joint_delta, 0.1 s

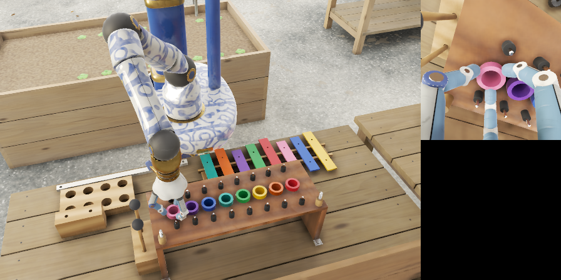R joints 51 40 49 104 -38 54 -73, 499 -118 184, -1 -1 -100, 4 100 -1, 35, tips 0 -25 146, 23 13 146, -23 12 146. Torso joints 540. Base. Camera 1166 -155 1040, -72 17 -67, 25 97 -3

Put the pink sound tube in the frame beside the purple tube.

R498502497501497495502487t500499500i501500500m499500500 B500500500
